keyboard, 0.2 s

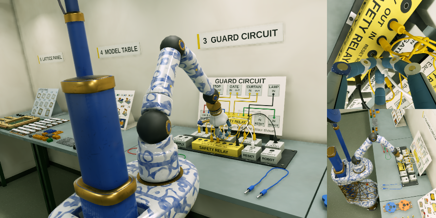R 250 488 1312, 24 91 34, 51 -42 75, 14, tips 0 -19 146, 12 3 146, -14 4 146. Base. Camera 1322, -3 24 97, 99 12 0

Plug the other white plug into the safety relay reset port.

> a1 f2 s3 x14
